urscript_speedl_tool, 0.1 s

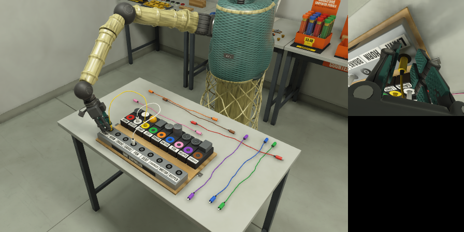R -362 954 1188, 31 95 3, -9 0 100, 30. Base. Camera 1034, -1 60 80, 100 1 0

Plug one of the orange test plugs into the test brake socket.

speedl(in_tool([-0.049, -0.001, -0.151, -0.02, 0.10, 0.10]), a=5)
rq_move(188)
set_base([0.000, 0.000, 0.00])
